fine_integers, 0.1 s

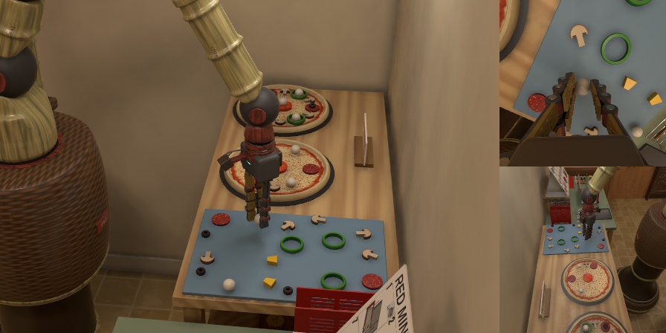R 567 49 73, 1 -1 -100, 64 -77 1, 25. Base. Camera 827 -1168 1042, -19 81 -56, 97 22 0
56733,4876,7341,29452,10677,101,2465,0,0,0

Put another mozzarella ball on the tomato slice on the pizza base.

56381,9710,8397,29486,10705,74,2461,-4,-1,-1
